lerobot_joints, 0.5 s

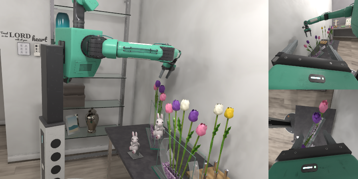R joints 89 34 -90 71 -70 82 -57, 704 -180 1271, -11 35 -93, 99 6 -9, 72. L joints 8 36 41 124 124 -90 124, 402 358 1460, 32 -95 -7, -87 -26 -41, 110. Torso joints 919. Base. Camera -474 -1342 1528, 59 77 -23, 80 -59 8
{"right_j1.pos": 89.2, "right_j2.pos": 34.2, "right_j3.pos": -90.5, "right_j4.pos": 70.9, "right_j5.pos": -70.2, "right_j6.pos": 81.9, "right_j7.pos": -57.3, "right_grip.pos": 66, "left_j1.pos": 8.5, "left_j2.pos": 36.1, "left_j3.pos": 40.6, "left_j4.pos": 123.6, "left_j5.pos": 123.9, "left_j6.pos": -90.1, "left_j7.pos": 124.3, "left_grip.pos": 100, "t1.pos": 919.1, "forward.pos": 0.0, "left.pos": 0.0, "turn_left.pos": 0.0}

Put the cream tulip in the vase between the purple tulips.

{"right_j1.pos": 92.5, "right_j2.pos": 50.9, "right_j3.pos": -89.0, "right_j4.pos": 82.9, "right_j5.pos": -68.0, "right_j6.pos": 83.4, "right_j7.pos": -54.2, "right_grip.pos": 66, "left_j1.pos": 8.5, "left_j2.pos": 36.2, "left_j3.pos": 40.5, "left_j4.pos": 123.6, "left_j5.pos": 123.9, "left_j6.pos": -89.9, "left_j7.pos": 124.3, "left_grip.pos": 100, "t1.pos": 918.4, "forward.pos": 0.0, "left.pos": 0.1, "turn_left.pos": 0.0}
